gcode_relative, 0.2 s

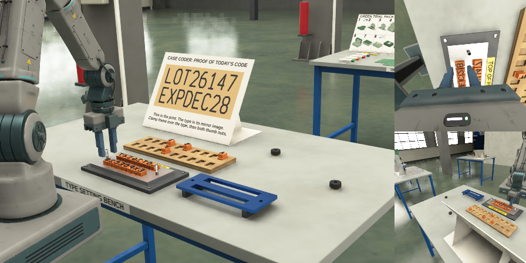R 437 76 66, 0 0 -100, 98 -20 0, 33. Base. Camera -609 -857 535, 82 49 -29, 50 -86 -5

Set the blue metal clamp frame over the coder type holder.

G91 G1 X-2.5 Y-34.0 Z14.6
